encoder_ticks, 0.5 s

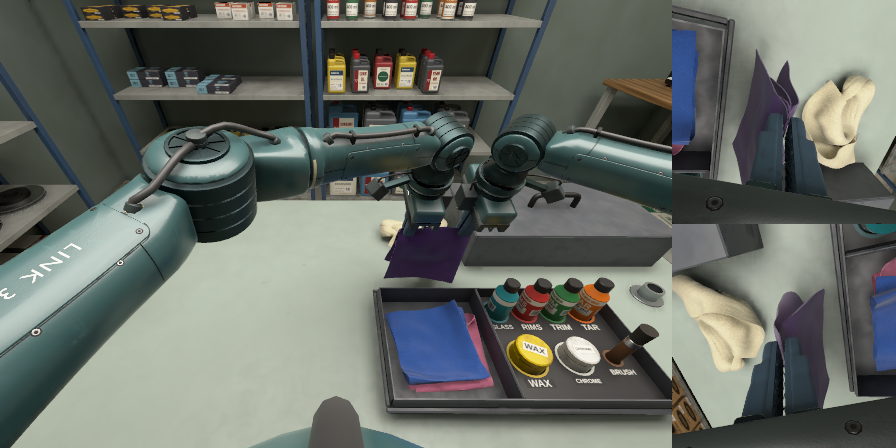R joints 89 51 -89 98 78 -79 -42, 538 -251 182, 27 1 -96, -96 1 -27, 4. L joints 95 -17 -100 49 86 -79 -24, 540 -142 183, 27 1 -96, 96 -1 27, 5. Torso joints 431. Base. Head 0 40. Camera 114 -1 548, 77 0 -64, 0 -100 0
3061,2626,1032,3158,2936,1149,1572,4,3126,1852,916,2601,3028,1148,1780,5,431,0,0,2048,2048,2502

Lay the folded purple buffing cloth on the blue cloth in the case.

3041,2699,1004,3292,2897,1175,1643,4,3129,1891,883,2776,3011,1170,1918,4,425,0,0,2048,2048,2503
